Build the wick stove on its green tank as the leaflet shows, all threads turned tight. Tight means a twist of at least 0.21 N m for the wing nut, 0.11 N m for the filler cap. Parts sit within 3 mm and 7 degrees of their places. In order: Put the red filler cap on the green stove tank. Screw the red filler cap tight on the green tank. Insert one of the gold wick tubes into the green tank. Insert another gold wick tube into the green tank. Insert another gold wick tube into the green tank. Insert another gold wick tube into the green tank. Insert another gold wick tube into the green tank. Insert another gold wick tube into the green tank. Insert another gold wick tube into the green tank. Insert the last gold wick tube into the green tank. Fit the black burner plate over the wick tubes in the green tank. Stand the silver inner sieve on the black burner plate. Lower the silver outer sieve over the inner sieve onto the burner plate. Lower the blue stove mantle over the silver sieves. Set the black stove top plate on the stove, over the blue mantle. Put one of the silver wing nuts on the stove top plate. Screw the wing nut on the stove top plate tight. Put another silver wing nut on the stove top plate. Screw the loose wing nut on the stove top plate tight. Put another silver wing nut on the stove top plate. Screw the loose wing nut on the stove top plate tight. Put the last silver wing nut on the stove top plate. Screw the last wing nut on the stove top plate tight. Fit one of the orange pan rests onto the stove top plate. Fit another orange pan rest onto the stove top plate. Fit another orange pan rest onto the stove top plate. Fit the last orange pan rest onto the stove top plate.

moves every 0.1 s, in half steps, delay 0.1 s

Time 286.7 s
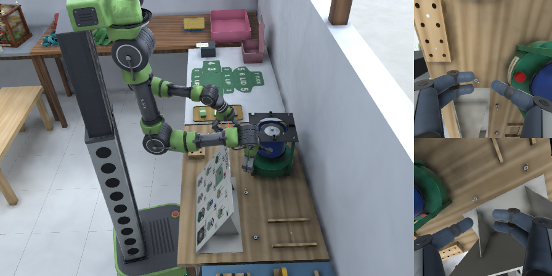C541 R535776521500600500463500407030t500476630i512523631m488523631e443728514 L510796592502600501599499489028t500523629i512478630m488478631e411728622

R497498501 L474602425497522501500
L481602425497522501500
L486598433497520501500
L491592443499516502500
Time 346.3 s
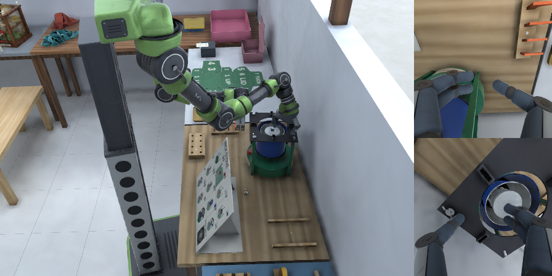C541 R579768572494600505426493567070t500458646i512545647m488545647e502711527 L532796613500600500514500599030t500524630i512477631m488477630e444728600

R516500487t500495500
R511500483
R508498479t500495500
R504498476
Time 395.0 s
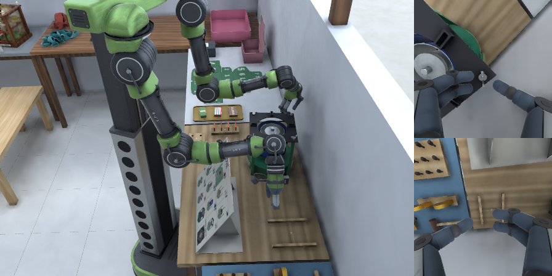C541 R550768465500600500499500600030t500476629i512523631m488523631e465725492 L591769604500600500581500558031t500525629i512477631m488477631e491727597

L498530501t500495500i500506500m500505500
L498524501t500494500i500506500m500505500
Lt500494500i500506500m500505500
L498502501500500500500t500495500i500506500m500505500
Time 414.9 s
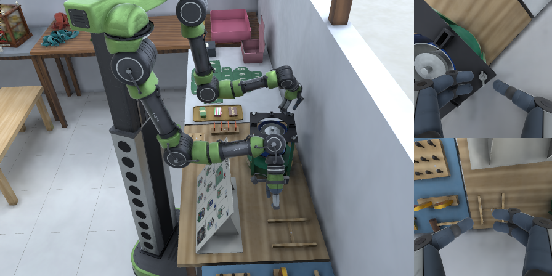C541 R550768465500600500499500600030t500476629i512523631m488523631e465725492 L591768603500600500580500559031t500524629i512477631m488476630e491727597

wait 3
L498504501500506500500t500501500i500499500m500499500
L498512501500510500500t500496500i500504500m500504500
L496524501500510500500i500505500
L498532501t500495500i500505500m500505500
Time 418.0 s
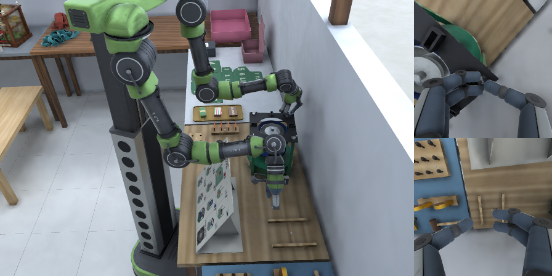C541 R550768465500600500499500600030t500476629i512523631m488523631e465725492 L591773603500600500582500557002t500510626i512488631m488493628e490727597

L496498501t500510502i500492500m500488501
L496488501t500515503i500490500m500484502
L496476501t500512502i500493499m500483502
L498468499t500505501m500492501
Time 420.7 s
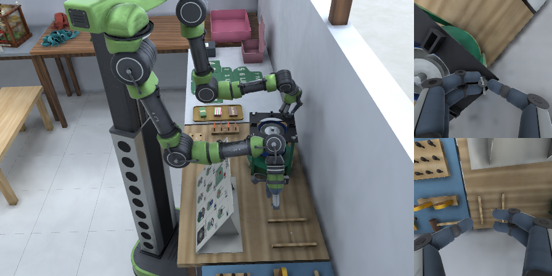C541 R550768465500600500499500600030t500476629i512523631m488523631e465725492 L591774603500600501585500553008t500515630i512488631m488492631e490728597

Lt500487492i500510494m500507494
Lt500489493
Lt500494497i500511494m500505497
Lt500493497i500512494m500506498
Li500513493
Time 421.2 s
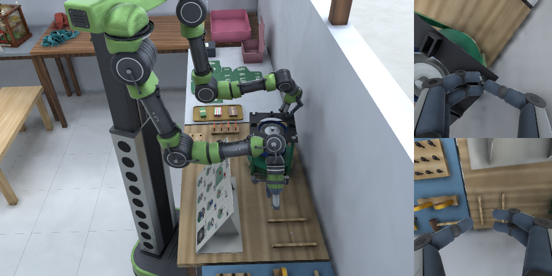C541 R550768465500600500499500600030t500476629i512523631m488523631e465725492 L591773603500600501588500548001t500510627i512489631m488495629e489728597

Lt500491496i500513492m500506497
Lt500490495i500514492m500507497
L499502502i500514491m500507496
L499502502500498500500t500492496i500511493m500506497
L499502502500486500500t500497499i500504498m500502499
L499502502500474500500t500501500i500499500m500499500
L499502502500476500500t500502500i500498500m500498500
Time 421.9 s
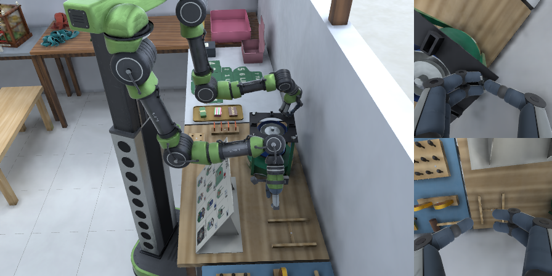C541 R550768465500600500499500600030t500476629i512523631m488523631e465725492 L591773603500600501584499554002t500510627i512489631m488494629e490728597

Lt500504500i500496500m500497500
L497502503500494500500t500505501i500495500m500496500
L496498501t500514502i500489500m500483501
L496488501m500480502
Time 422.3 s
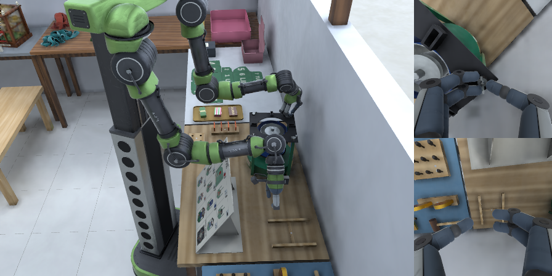C541 R550768465500600500499500600030t500476629i512523631m488523631e465725492 L591773603500600501581499559009t500514627i512485631m488492628e490727597

L496476501t500508501i500493499
L498468499t500502501m500494501
L498470499m500501501
L499480498
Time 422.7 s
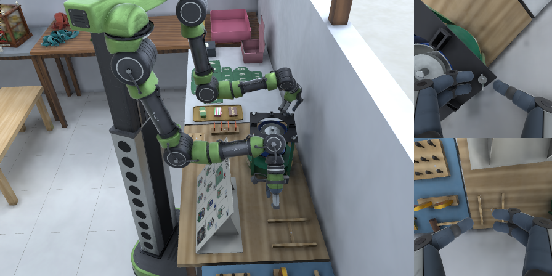C541 R550768466500600500499500600030t500476629i512523631m488523631e465725492 L591769604500600501580499559031t500524629i512477631m488475631e491727597

Lm500502500
hold
hold
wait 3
L496504501498506501500t500501500m500499500
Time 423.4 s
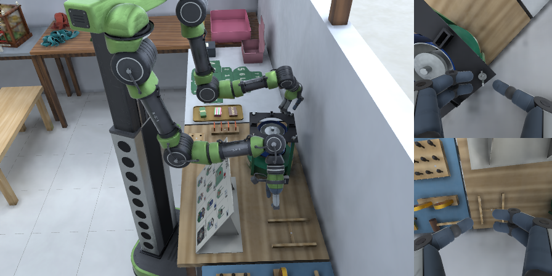C541 R550768466500600500499500600030t500476629i512523631m488523631e465725492 L591768604500600501580499559030t500524629i512477630m488477631e491727597

L496510501498512501500t500496500i500504500m500504500
L496524501t500495500i500505500m500505500
L498532501500506500500
L496526499t500495500i500505500m500505500
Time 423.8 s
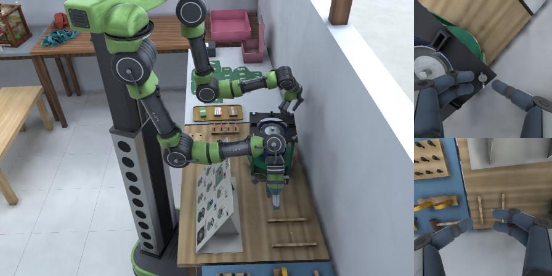C541 R550768465500600500499500600030t500476629i512523631m488523631e465725492 L591770604500600500583500555025t500521629i512479630m488479631e490727597

L498514499t500495500i500505500m500505500
Lt500495500i500505500m500505500
Lt500495500i500505500m500505500
Lt500500501i500505500m500505500
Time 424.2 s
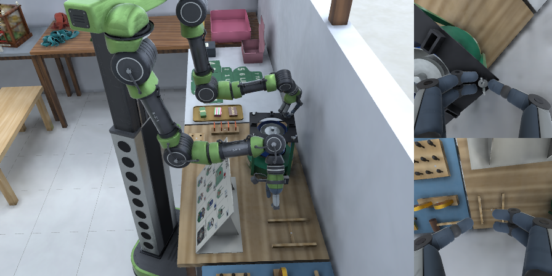C541 R550768465500600500499500600030t500476629i512523631m488523631e465725492 L591774604500600500584500555013t500515629i512485630m488485631e490728597

Lt500501500i500505500m500505500
Li500505500m500505500
L496498501500502500500i500499500m500505500
L498498501500510500500m500505500
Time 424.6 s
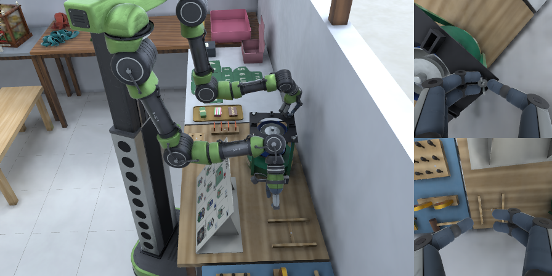C541 R550768465500600500499500600030t500476629i512523631m488523631e465725492 L591774603500600500584500555009t500516630i512489631m488490631e490728597

L498498501500518500500t500496498i500503498m500502498
L499500502500516500500t500490494i500509496m500506495
Lt500487492i500511495m500508494
Li500511495
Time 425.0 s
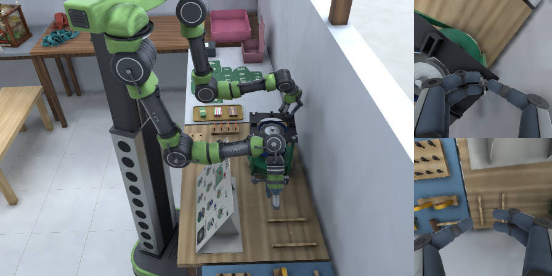C541 R550768465500600500499500600030t500476629i512523631m488523631e465725492 L591774603500600500588500548005t500513628i512489631m488493630e489728597

Lt500490494i500513493m500508495
Lt500492496i500513492m500506497
Lt500491496i500514492m500507497
Lt500491495i500515491
Lt500490495m500508496
Lt500489494i500516490m500509495
L497502503500498500500t500492496i500512493m500507497
L497502503500484500500t500497499i500504498m500502499
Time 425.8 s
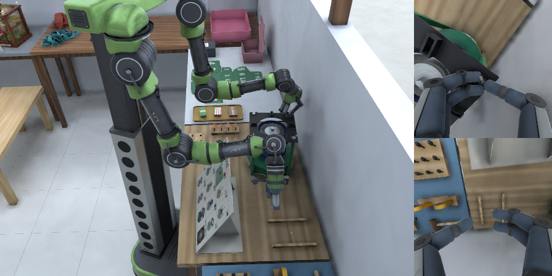C541 R550768465500600500499500600030t500476629i512523631m488523631e465725492 L591773603500600500588500547001t500511626i512490631m488495629e489728597

L497502503500472500500t500501500i500499500m500499500
L497502503501474502500t500502500i500498500m500498500
Lt500504500i500496500m500496500
Lt500505500i500495500m500495500
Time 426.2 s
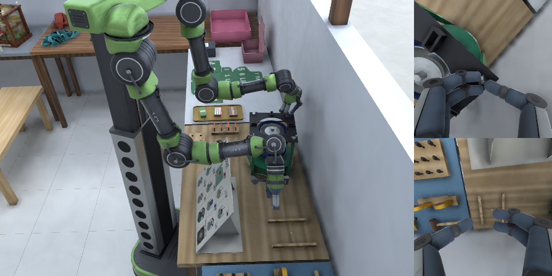C541 R550768465500600500499500600030t500476629i512523631m488523631e465725492 L591773603500600500582500557003t500511626i512489631m488494629e490728597

L496498501t500514502i500489500m500486501
L496488501498500501500m500482502
L496474501t500507502i500493499m500481502
L498468501m500492501
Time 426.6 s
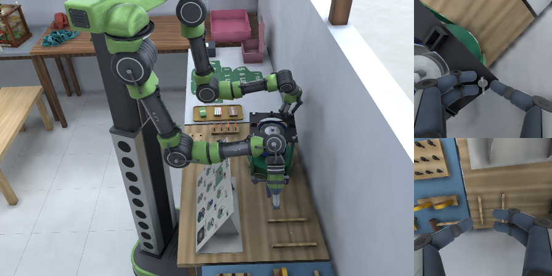C541 R550768466500600500499500600030t500476629i512523631m488523631e465725492 L591773604499600500581500559024t500522628i512480631m488483629e491727597

L498470499m500499500
Lt500500501m500503500
L498490499
hold
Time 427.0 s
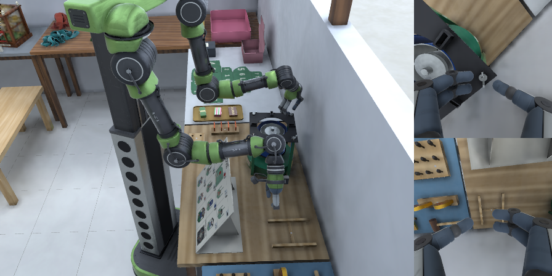C541 R550768466500600500499500600030t500476629i512523631m488523631e465725492 L590768604500600499581501559030t500524629i512477630m488476630e491727597

hold
hold
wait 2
L500506500502506499500t500501500i500499500m500499500
L500514500501510498500t500496500i500504500m500504500
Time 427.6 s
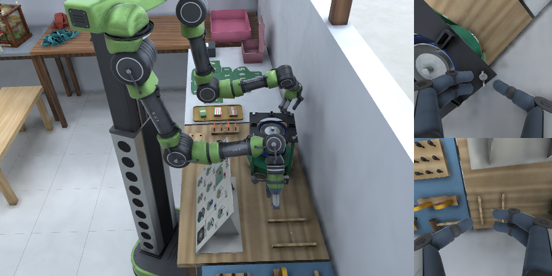C541 R550768465500600500499500600030t500476629i512523631m488523631e465725492 L590768604499600499581501559030t500524629i512477630m488477630e491727597

L498526501501510498500t500495500i500505500
L498532501
L498526501500502500500t500495500i500505500m500504500
Lt500495500i500505500m500504500
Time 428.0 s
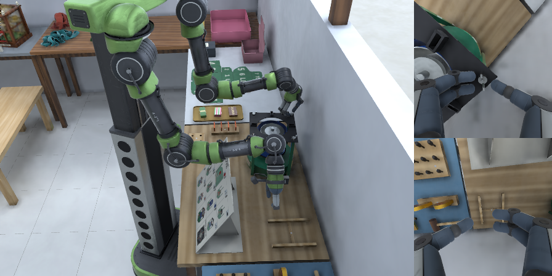C541 R550768465500600500499500600030t500476629i512523631m488523631e465725492 L591773604500600500584500555022t500520629i512481630m488481630e490728597

Lt500495500i500505500m500504500
Lt500495500i500505500m500504500
Lt500495500i500505500m500504500
Lt500495500i500505500m500504500
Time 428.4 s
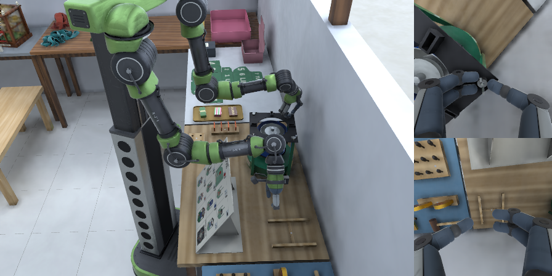C541 R550768465500600500499500600030t500476629i512523631m488523631e465725492 L591774604500600500584500555011t500514629i512487631m488485630e490728597

Lt500501500i500499500m500504501
L496500499500502500500i500499500m500504501
L496500499500510500500m500505500
L498498499500518500500m500505500
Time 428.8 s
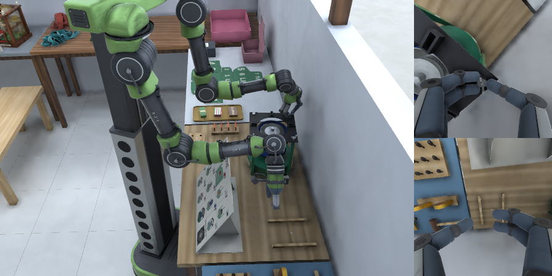C541 R550768465500600500499500600030t500476629i512523631m488523631e465725492 L591774604500600500584500554009t500514630i512486631m488490631e490728597

L498498501500516500500t500493496i500505497m500504497
Lt500487492i500509495m500507495
Lt500489493m500505495
Lm500506496
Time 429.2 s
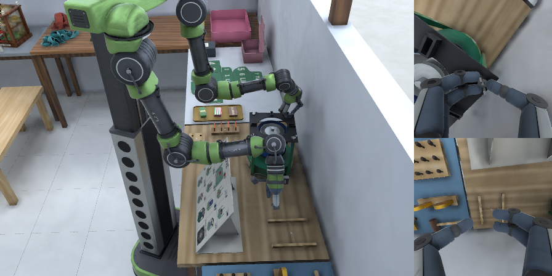C541 R550768465500600500499500600030t500476629i512523631m488523631e465725492 L591774603500600500588500547006t500512628i512487630m488492630e489728597

Lt500495498i500509495
Lt500494498i500510494
Li500511494m500505498
Lt500493497
Lt500492496i500512493m500506497
L496502501500498500500t500494497i500509495m500505498
L496502501500484500500t500498499i500503498m500502499
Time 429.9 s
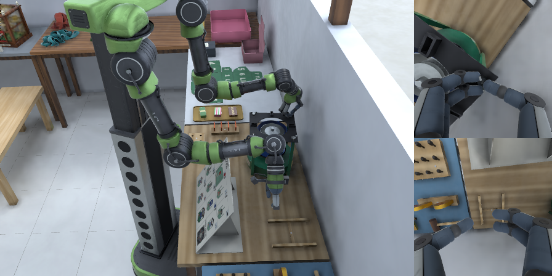C541 R550768465500600500499500600030t500476629i512523631m488523631e465725492 L591773603500600500588500548001t500509626i512488631m488494629e489728597

L496502501500472500500t500501500i500499500m500499500
L497502503500474500500t500502500i500497500m500498500
Lt500504500i500496500m500496500
Lt500505501i500495500m500495500
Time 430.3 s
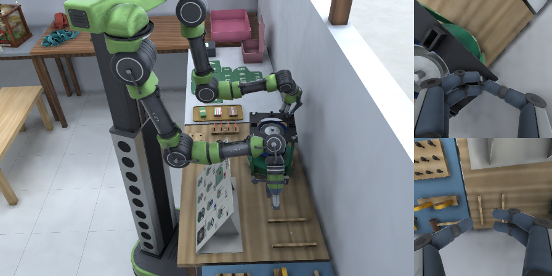C541 R550768465500600500499500600030t500476629i512523631m488523631e465725492 L591774603501600500581499559005t500511626i512486631m488492628e490727597

L496498501t500514502i500491500m500486501
L496488501t500513503m500482502
L496474499t500508502m500485502
L498468499m500494501
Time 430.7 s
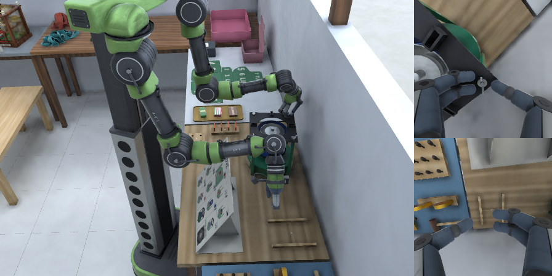C541 R550768466500600500499500600030t500476629i512523631m488523631e465725492 L591772604500600500581500559029t500524629i512478631m488477630e490728597

L499470498m500500501
L499480498
hold
hold
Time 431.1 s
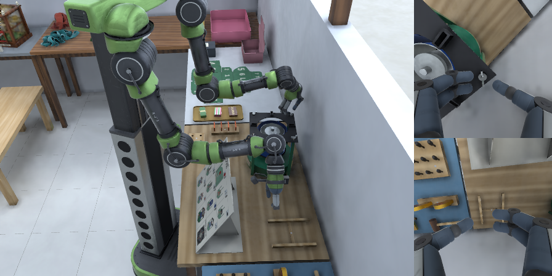C541 R550768465500600500499500600030t500476629i512523631m488523631e465725492 L591768604501600500581499559030t500524629i512477631m488476631e491727597

Lt500500501
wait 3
L496504501501506502500t500501500i500499500m500499500
L496512501501512502500t500495500i500504500m500504500
L496524501i500505500m500505500
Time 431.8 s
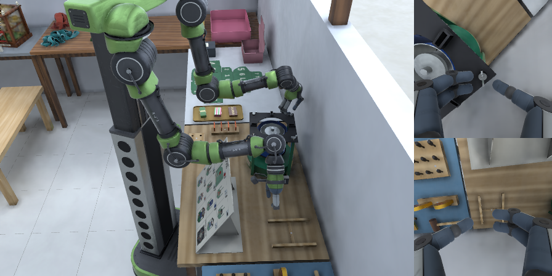C541 R550768465500600500499500600030t500476629i512523631m488523631e465725492 L591769604500600500582500557029t500524630i512477631m488477631e491727597

L496532501500506500500t500495500m500505500
L496526501t500495500i500505500m500505500
L498514499t500495500i500505500m500505500
Lt500495500i500505500m500505500
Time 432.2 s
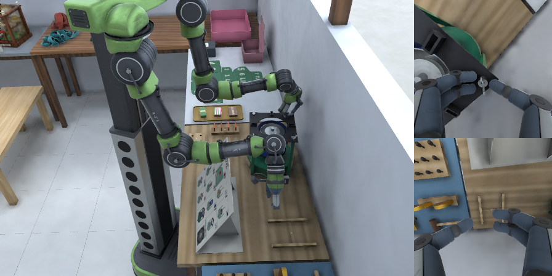C541 R550768466500600500499500600030t500476629i512523631m488523631e465725492 L591774604499600500584500554018t500518630i512482631m488482631e490728597

Lt500495500i500505500m500505500
Lt500499500i500505500m500505500
Lt500501500i500505500m500505500
Li500501500m500505500
